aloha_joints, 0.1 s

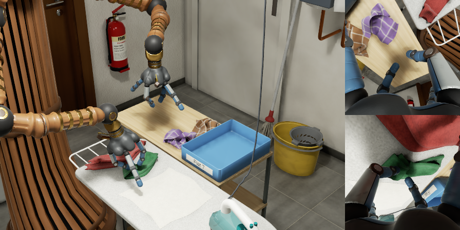R joints 51 62 -117 109 47 -60 27, 579 -82 922, 19 25 -95, 67 67 31, 26, tips 0 -23 179, 146 0 157, 0 23 179, -146 0 157. L joints 66 68 -110 126 60 -89 146, 496 242 1038, 0 0 -100, -15 -99 0, 34, tips 0 27 179, 146 0 157, 0 -27 179, -146 0 158. Torso joints 559. Base. Camera 1538 -1377 2124, -44 74 -52, 87 50 -2
[1.149, 1.179, -1.915, 2.204, 1.052, -1.547, 2.547, 0.17, 0.000, 0.027, 0.179, 0.146, 0.000, 0.157, 0.000, -0.027, 0.179, -0.146, 0.000, 0.158, 0.881, 1.078, -2.047, 1.909, 0.815, -1.041, 0.472, 0.13, 0.000, -0.023, 0.179, 0.146, 0.000, 0.157, 0.000, 0.023, 0.179, -0.146, 0.000, 0.157, 0.559, 0.000, 0.000, 0.000]

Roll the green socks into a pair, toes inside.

[1.150, 1.179, -1.915, 2.205, 1.051, -1.548, 2.548, 0.18, 0.000, 0.027, 0.179, 0.146, 0.000, 0.157, 0.000, -0.027, 0.179, -0.146, 0.000, 0.157, 0.923, 1.069, -2.066, 1.931, 0.779, -1.006, 0.469, 0.06, 0.000, -0.014, 0.179, 0.145, 0.000, 0.158, 0.000, 0.017, 0.179, -0.146, 0.000, 0.157, 0.559, 0.000, 0.000, 0.000]
